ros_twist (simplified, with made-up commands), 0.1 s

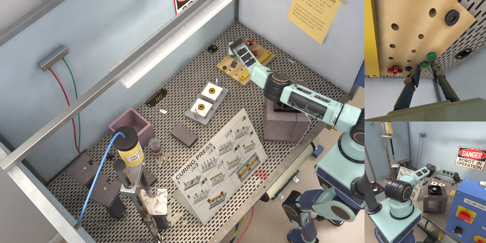R 803 -194 39, 40 -47 -79, 76 65 0, 33. Base. Camera -115 907 1746, 42 -30 -86, -70 -71 -9

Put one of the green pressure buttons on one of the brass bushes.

twist: {linear: {x: 0.000, y: 0.000, z: 0.000}, angular: {x: 0.00, y: 0.00, z: 0.00}}
gripper: {position: 0.000}
cmd_vel: {linear: {x: 0.000, y: 0.000}, angular: {z: 0.00}}
